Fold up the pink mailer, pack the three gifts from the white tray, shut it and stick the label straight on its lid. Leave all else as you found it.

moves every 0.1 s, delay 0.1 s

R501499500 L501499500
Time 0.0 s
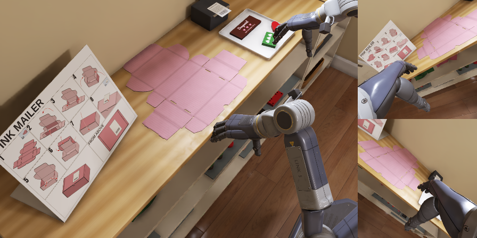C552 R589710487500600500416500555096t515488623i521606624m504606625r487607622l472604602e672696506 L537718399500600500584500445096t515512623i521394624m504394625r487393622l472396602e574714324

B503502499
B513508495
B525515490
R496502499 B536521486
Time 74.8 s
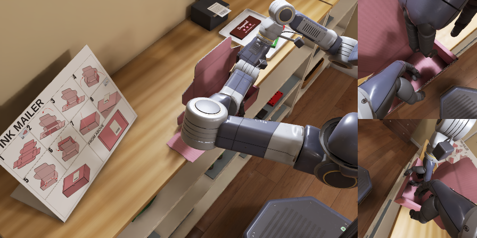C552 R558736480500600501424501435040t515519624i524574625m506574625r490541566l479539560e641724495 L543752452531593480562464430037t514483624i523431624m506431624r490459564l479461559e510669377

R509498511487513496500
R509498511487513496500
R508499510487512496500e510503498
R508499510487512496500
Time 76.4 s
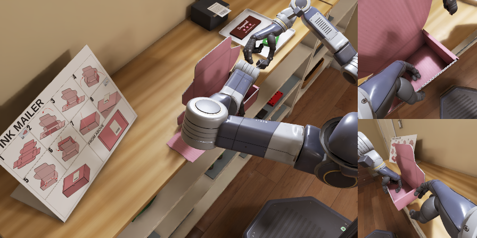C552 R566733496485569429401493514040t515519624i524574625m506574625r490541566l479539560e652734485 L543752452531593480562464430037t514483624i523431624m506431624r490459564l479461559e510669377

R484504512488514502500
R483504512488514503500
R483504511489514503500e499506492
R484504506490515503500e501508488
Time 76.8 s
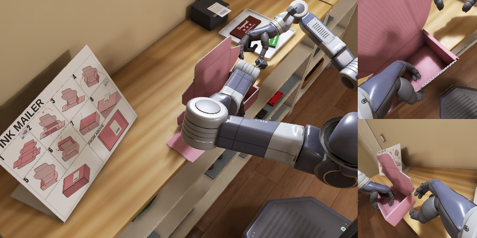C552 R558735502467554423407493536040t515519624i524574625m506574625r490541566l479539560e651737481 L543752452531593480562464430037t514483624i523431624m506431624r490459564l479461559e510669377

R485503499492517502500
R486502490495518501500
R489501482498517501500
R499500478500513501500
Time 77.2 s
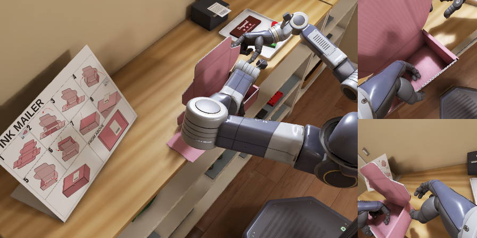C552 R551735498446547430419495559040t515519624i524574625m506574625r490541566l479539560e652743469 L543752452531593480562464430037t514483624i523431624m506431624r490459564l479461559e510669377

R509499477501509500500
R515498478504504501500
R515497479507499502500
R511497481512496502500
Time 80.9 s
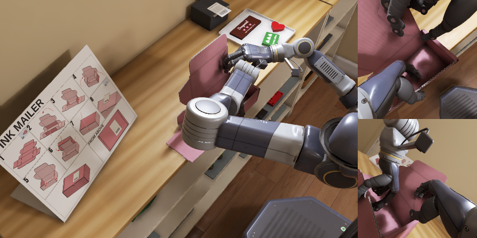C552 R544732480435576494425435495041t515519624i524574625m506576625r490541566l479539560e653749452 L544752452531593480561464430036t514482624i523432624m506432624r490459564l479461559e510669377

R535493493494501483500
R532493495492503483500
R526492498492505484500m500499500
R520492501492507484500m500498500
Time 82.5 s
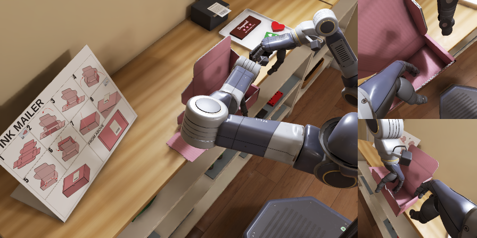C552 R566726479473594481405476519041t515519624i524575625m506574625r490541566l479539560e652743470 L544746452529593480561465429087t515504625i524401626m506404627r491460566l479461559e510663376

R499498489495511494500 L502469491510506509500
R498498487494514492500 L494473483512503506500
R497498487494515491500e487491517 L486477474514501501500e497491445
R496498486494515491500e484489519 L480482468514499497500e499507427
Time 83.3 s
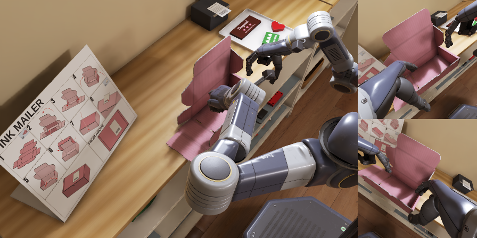C552 R562726467489596474416505554062t515508624i524585625m506585625r490541566l479539560e635734483 L532727432525595517561498421096t516512623i524394624m506394625r491460566l479461559e516665324

R473511477504496485500 L457506475504499494500
R470515476505493485500 L452510478501500495500
R471518477505493486500 L453513482501501495500
R478525483504494490500 L458520494500502496500e497526503
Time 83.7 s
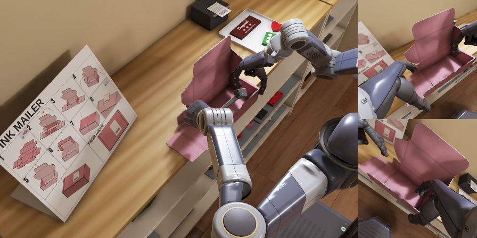C552 R551731458512597480417521551062t515508624i524585625m506585625r490541566l479539560e616725485 L513729422533592523562498422096t516512623i524394624m506394625r491460566l479461559e523672312

R485532491503496495500 L464527507499503498500e487524518
R492536498501499498500 L473532519498504499500
R497536501e514512495 L482534525498504500500
R501529500 L498531525498503501500
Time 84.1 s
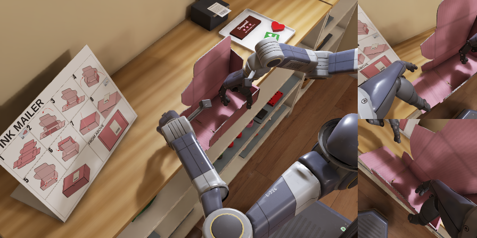C552 R544746454522596484416527548062t515508624i524585625m506585625r490541566l479539560e617728482 L498742426538590520558494419096t516512623i524394624m506394625r491460566l479461559e516684322

R504520498 L511525522498502502500
R507514496 L511513513
R510515495 L507503503
R509515495m501501501 L511500492501502499500
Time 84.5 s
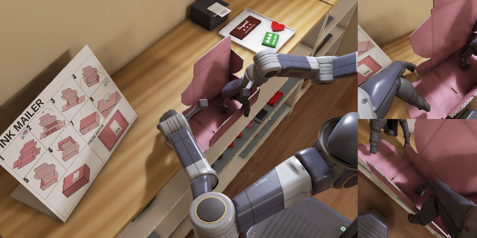C552 R545752454518597485416523549062t515508624i524586625m506585624r490541566l479539560e621731480 L501751433537591517556493417096t516512623i524394624m506394625r491460566l479461559e514686328

L517500484503505497500e510507482
Ri500499501 L518500485506504494500e515517478
R507514496m501499502 L516501490510502490500e519529480
L514501494512501489500
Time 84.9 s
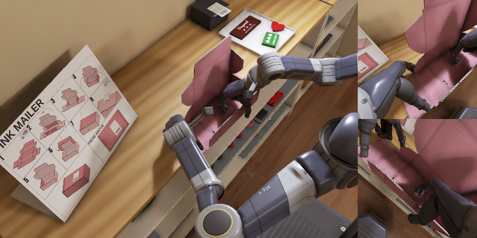C552 R545752454516598487415520549063t515508624i524586625m506586624r490541566l479539560e622731480 L508751428544587522552495414096t516512623i524393624m506394625r491460566l479461559e520694319

Ri500498502 L512501496512499489500i501502501
Rm501499503 L511501498513498489500
L510501499513496489500i501503501
L510502501511493491500
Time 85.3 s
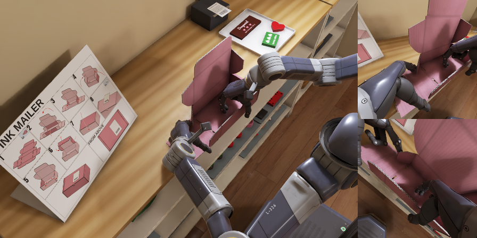C552 R545752454515598487415520549063t515508624i524586626m506586625r490541566l479539560e622731480 L513751427557573539553503416096t516512623i523393624m506394625r491460566l479461559e531709315

L510502503509490492500
Ri499499500 L510502504508487493500e522515491
L508501505506486495500t499491502i501508502m500504500e518510491
L504499506503491497500t499483501i501515501m500512500e509505496
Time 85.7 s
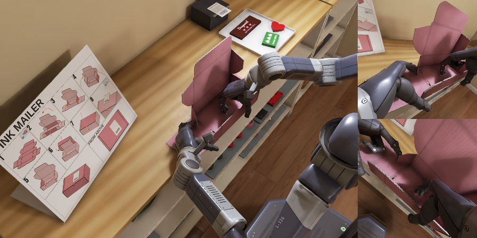C552 R545752454515598487415520549063t515508624i524585626m506585625r490541566l479539560e622732480 L517752429556559558568507427096t516512623i523395624m506394625r491460566l479461559e541717311

Ri499499500 L499498506501496499500i500514501e499501502
L497499506t500490500i500511500m500512500e495498503
L496499505500499500500t500502500i500511500m500512500
Ri499499500 L496498506500498500500i500511500m500512500
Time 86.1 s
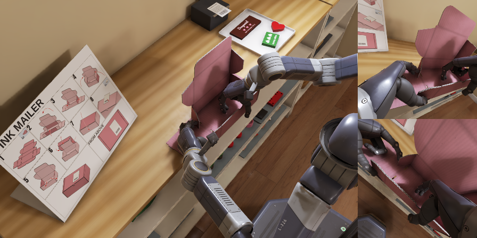C552 R545752454516598487415520549062t515508624i524585626m506585625r490541566l479539560e622731480 L516751431553557562572507431072t515497624i523411626m506409625r491460566l479461559e540717312

L497498506t501497500i500499500m500503500
L497498506500499500500t502480500i500502500m500502499r500499499l500500499
Ri499499500 L497498507500498500500t503465497i499508499m500508498r500500497l501500497
L500499506t503458493i499516499m500514497
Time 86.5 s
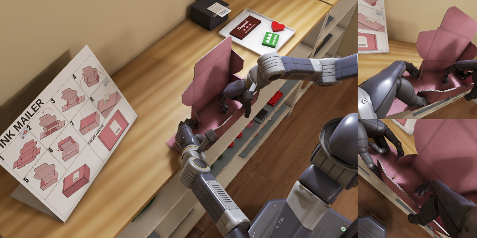C552 R545752454516598487415520549063t515508624i524585626m506585625r490541566l479539560e622731480 L514751433552557564574507433060t515491625i523416626m506417625r491460565l479461559e538716313

L504500505t502475495i500510499m500508498r500500497l501499497
L506500505t502484495i500514498m500512498r500500497
Ri499499500 L506500506t500501501i500507499m500505500l500500498
Rm502500502 L505500506t499511503i501500500m500499501r499500497l500500498
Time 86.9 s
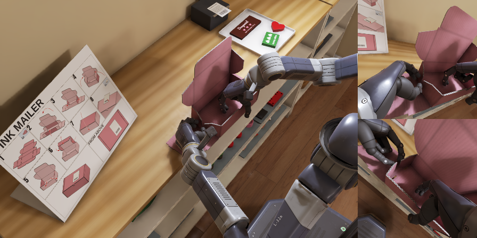C552 R545752454516598487415520549062t515508624i524585625m506585625r490541566l479539560e622731480 L515751436551557564575507434011t517458619i522432624m506432622r491460561l479460555e537715314

L506500506t499521505i501491501m500491503l500500498
L509499509t499518503r500499497l500499498
L512499513t500511502r500499499
Ri499498500 L513500515r500498500l500499500e484489508
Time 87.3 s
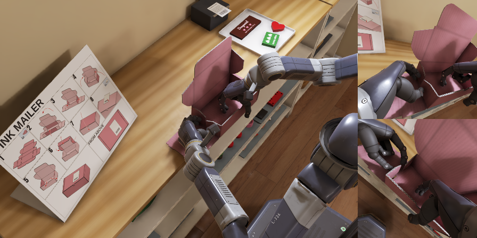C552 R545752454516598487415520549063t515508624i524586625m506585625r490541566l479539560e622731480 L518750439551557564575507434036t514476623i523426625m506425625r490460558l479460553e534714315

L513500514t501503501m500499500r500499501l500500502e483487509
Rm502500503 L512500513t501503500i500498500r500500502
L510500511m500499500r500501503l500501502
L509501510t501503500m500499500l501501502
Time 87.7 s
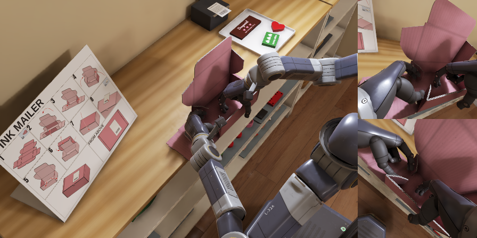C552 R545752454516598487415520549062t515508624i524585625m506585625r490541566l479539560e622731480 L523751444552557564575507434041t514480624i523424625m506424625r490459560l478459554e527708319

L509500509r500500502l501501502
L506499506r500500502
Ri499499501 Lt501502500i500499500l500500502
L501500501r500500502
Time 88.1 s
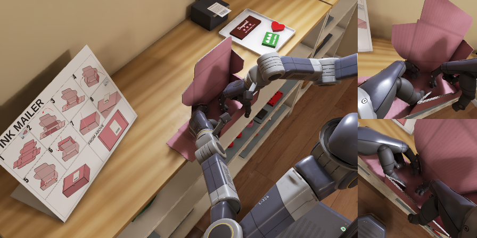C552 R545752454516598487415520549062t515508624i524585625m507585625r490541566l479539560e622731480 L525751447552557564575507434043t515481624i523423625m506424625r490459563l479461557e522703322

Rm501501504
hold
Lm500498500
Lt500502500
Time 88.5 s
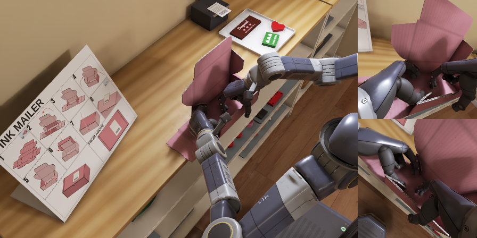C552 R545752454516598487415520549062t515508624i524585626m507585625r490541566l479539560e622731480 L525751447552557564575507434044t515482624i523423625m506424625r490459564l479460558e522704322

Rm500501503
Lt500502501
hold
Ll500500501
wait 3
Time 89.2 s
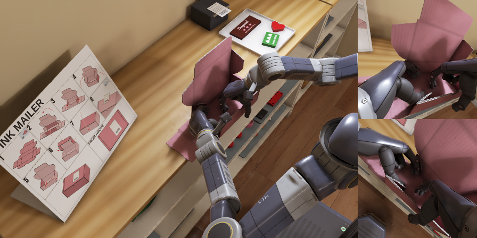C552 R545752454516598488415520549062t515508624i523585626m506585625r490541566l479539560e622731480 L525751447552557564575507434045t515483625i523423625m506423625r490459564l478460559e522704322

Rm501502503
L499500499
Ri500500499 L492500491t500502500i500499501r500500501
L485500483t500504500i500497501m500496501
L482499479t500505500i500496500m500495500
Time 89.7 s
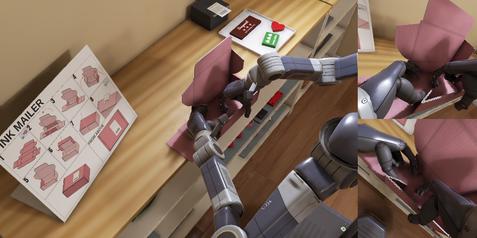C552 R545752454516598488415520549062t515508624i523585625m507585625r490541566l479539560e622731480 L522751443551557564575507434048t515484625i523421626m506422625r490459565l478460559e530711318

L481499478t500505500r500500501l500500501
L481500478
L482500480t500501500e512505492
L490500488
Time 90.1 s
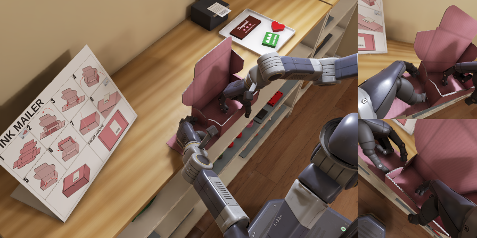C552 R545752454516598488415520549062t515508624i523585625m507586625r490541566l479539560e622731480 L513750434552557564575507434056t515488625i523418625m506418625r490459566l478461560e538716313

L497500496
Ri500500501
hold
hold
Rm500502503
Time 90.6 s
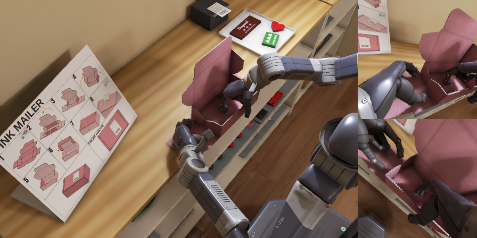C552 R545752454516598488415520549062t515508624i523585626m507586625r490541566l479539560e622731480 L512751433552557564575507434056t515488625i523418625m506418625r490459566l478461560e539716313

Ri501501500 L501500502
hold
hold
L500500501
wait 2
Le504506501
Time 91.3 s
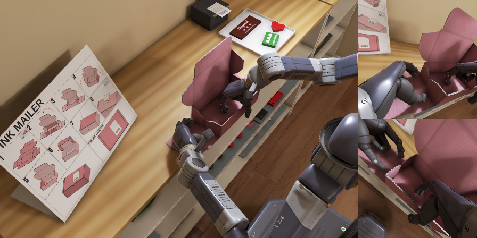C552 R545752454516598488415520549063t515508624i523585625m507586625r490541566l479539560e622731480 L512751433552557564575507434056t515488625i523418625m506418625r490459566l478461560e538716313

Le512517505
Rm500501504 Le519525508
Le521527511
Ri502501500 Le522527514
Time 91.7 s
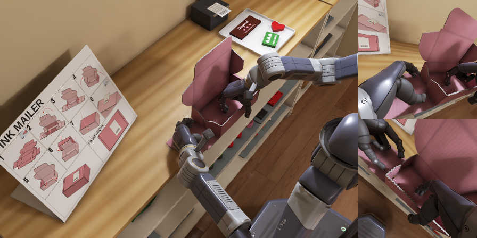C552 R545752454516598488415520549062t515508624i523585625m507586625r490541566l479539560e622731480 L512751433552557564575507434056t515488625i523418625m506418625r490459566l478461560e545726316

Le522526517
Ri501501500 Le522525520
Ri500501500 Le522523522
Le521521524
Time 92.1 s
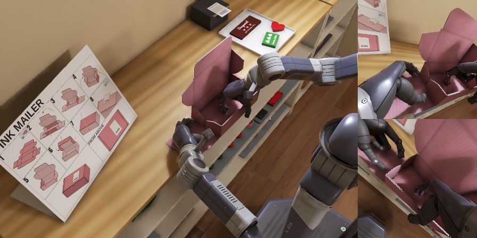C552 R545752454516598488415520549062t515508624i525585625m506586625r490541566l479539560e622731480 L512751433552557564575507434056t515488625i523418625m506418625r490459566l478461560e556737324

Le519519525
Le517517525
Ri499501500 Le516514525
Le514512525
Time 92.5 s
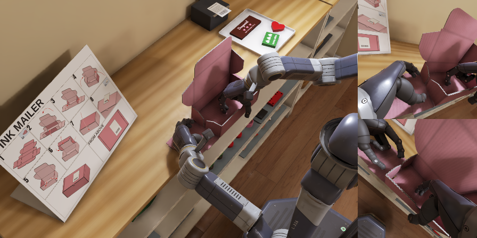C552 R545752454516598488415520549062t515508624i525585625m506586625r490541566l479539560e621731480 L512751433552557564575507434056t515488625i523418625m506418625r490459566l478461560e564744335

Le512509523
Le510507521
Le509506519
Le508505517
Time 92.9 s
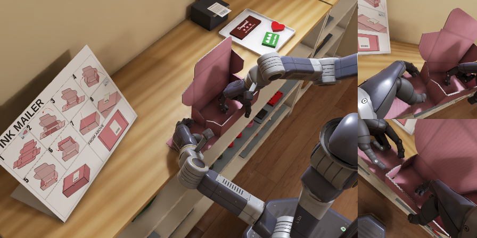C552 R545752454516598488415520549063t515508624i524586625m506585625r490541566l479539560e621731480 L512751433552557564575507434056t515488625i523418625m506418625r490459566l478461560e569748345

Rm500502503 L500499499500500502500e508503515
L500497493499501509500e512503512
L501495487499501516500e515503508
L501494485499501519500
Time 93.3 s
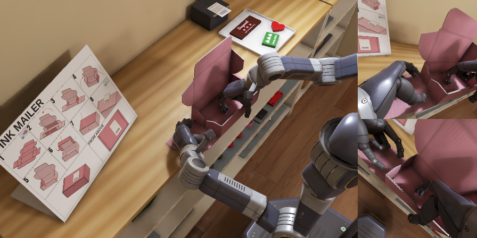C552 R545752454516598488415520549063t515508624i524586625m506586625r490541566l479539560e622731480 L512750431547562563573513433056t515488625i523418625m506418625r490459566l478461560e574749350

L500494484500501519500
L500495485500501518500
Ri500499500 L501495485499501518500
L503496485500499519500
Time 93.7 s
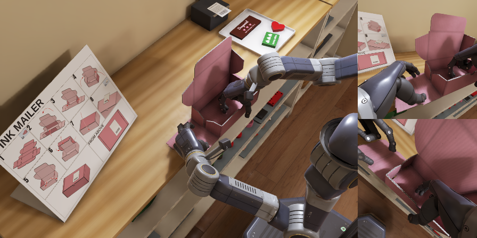C552 R545752454516598488415520549063t515508624i524586625m506586625r490541566l479539560e622731480 L512748424528573563566533432056t515488625i523418625m506418625r490459566l478461560e582750354

L505498484501497519500
L509501485501495518500
L511503486502494517500
L512505487503493516500
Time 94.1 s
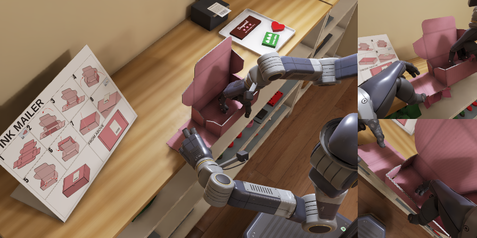C552 R545752454516598488415520549063t515508624i524586625m506586625r490541566l479539560e622731480 L513748417503576565558552437056t515488625i523418625m506418625r490459566l478461560e599747366

L513505487503492516500
L513505486503492517500
Rm501501504 L513506486503492517500
L512507487503492516500
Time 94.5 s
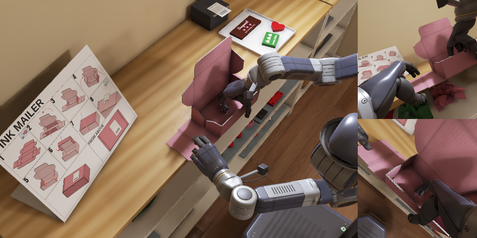C552 R545752454516598488415520549063t515508624i524586625m506586625r490541566l479539560e622731480 L518750411476570567550568447056t515488625i523418625m506418625r490459566l478461560e615738381

L512511487503492516500e517480524
L511520488503492515500e510484521
L509528491503493513500e503491513
L506535495502495509500e497500505
